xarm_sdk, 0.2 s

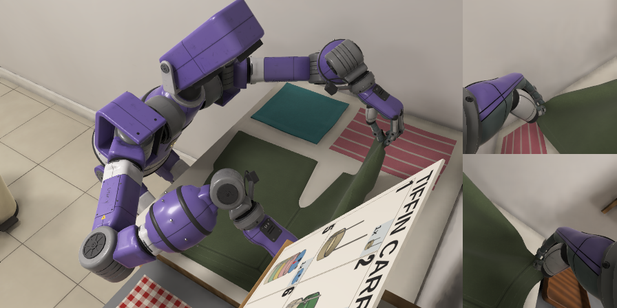R 566 -254 935, 12 0 -99, 99 -1 12, 0, tips 19 44 122, 22 61 126, 4 59 126, -13 52 122. L 621 141 1029, 16 0 -99, -99 1 -16, 0, tips 18 -46 121, 21 -60 126, 4 -57 124, -12 -53 122. Base. Camera 782 -732 1744, -42 60 -68, 83 56 -3
right.set_servo_cartesian([565.9, -254.0, 935.4, 173.3, -0.1, 89.6])
right.set_gripper_position(4)
right.move_thumb(18.9, 44.3, 121.7)
right.move_index(21.8, 60.7, 126.1)
right.move_middle(3.9, 58.7, 125.9)
right.move_ring(-12.9, 52.3, 122.0)
left.set_servo_cartesian([620.8, 141.4, 1028.9, -170.7, 0.0, -90.3])
left.set_gripper_position(0)
left.move_thumb(18.1, -45.9, 121.0)
left.move_index(20.8, -60.3, 125.5)
left.move_middle(4.3, -56.8, 124.4)
left.move_ring(-12.2, -52.8, 122.0)
base.move(0.0, 0.0, 0.0)

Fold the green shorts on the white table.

right.set_servo_cartesian([551.2, -255.0, 944.4, 172.2, 0.0, 89.6])
right.set_gripper_position(0)
right.move_thumb(19.2, 66.2, 110.6)
right.move_index(19.7, 40.6, 117.7)
right.move_middle(4.6, 48.1, 120.9)
right.move_ring(-12.8, 52.9, 122.0)
left.set_servo_cartesian([591.2, 141.4, 1045.0, -169.2, 0.0, -90.3])
left.move_thumb(18.5, -65.4, 111.0)
left.move_index(19.9, -40.9, 117.4)
left.move_middle(4.7, -49.5, 120.8)
left.move_ring(-12.2, -53.6, 122.0)
base.move(-0.1, 0.0, 0.0)
